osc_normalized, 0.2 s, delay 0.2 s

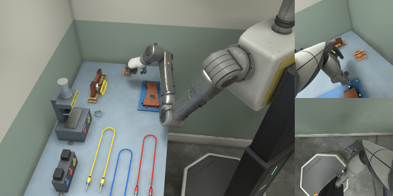R 82 -330 632, -5 72 -69, 26 -66 -70, 104, tips 9 -10 133, 25 112 135, 6 113 135, -11 113 131. L 636 246 909, 18 -17 -97, -65 -76 1, 34, tips 14 -17 124, 17 -87 129, 6 -47 80, -11 -43 72. Base. Camera -371 835 1904, 58 -38 -72, -55 -83 0

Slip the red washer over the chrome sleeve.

[0.000, 0.000, 0.000, 0.000, 0.000, 0.000, -1.00, 0.000, 0.000, 0.000, 0.000, 0.000, 0.000, 0.000, 0.000, 0.000, 0.000, 0.000, 0.000, 0.185, 0.021, -0.016, -0.025, -0.020, 0.013, 0.53, -0.002, -0.048, 0.016, 0.005, 0.049, 0.009, 0.001, -0.002, -0.018, 0.000, -0.006, -0.018, 0.000, 0.000, 0.000]
